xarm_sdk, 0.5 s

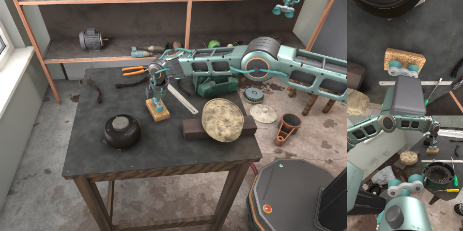R 454 -140 1125, 4 86 -50, 100 -6 -2, 40. L 757 290 840, 10 0 -99, 81 -58 8, 0. Camera 356 885 1530, 33 -61 -72, -87 -50 2
right.set_servo_cartesian([453.6, -139.9, 1125.0, -178.1, -59.8, 85.2])
right.set_gripper_position(850)
left.set_servo_cartesian([756.6, 289.7, 840.1, 175.2, -3.5, 54.4])
left.set_gripper_position(0)

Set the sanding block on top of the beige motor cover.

right.set_servo_cartesian([453.0, -140.3, 1125.1, -178.2, -59.8, 85.3])
left.set_servo_cartesian([756.6, 289.2, 828.6, 175.0, -3.6, 54.4])
